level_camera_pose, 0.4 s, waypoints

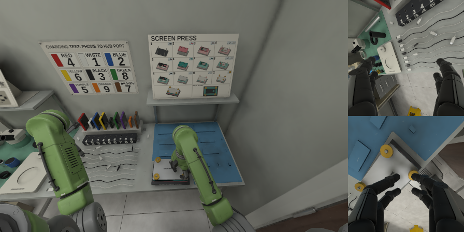R 34 615 281, -2 100 -1, 70 0 -71, 23, tips 18 -20 147, 18 20 147, -18 20 146, -18 -20 146. L -489 498 320, -46 86 21, 81 50 -29, 126, tips 18 74 147, 18 -74 146, -18 -74 146, -18 74 147. Base. Camera 722, 0 67 74, 100 0 0
R508654320498600499570500429023t500500500i500500500m500500500r500500500 L378625330454586521581550471126t500500500i500500500m500500500r500500500 B500500500

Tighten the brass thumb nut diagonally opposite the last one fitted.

R513656318500600500595500469024 L378625330454586521581551471126 B501500500
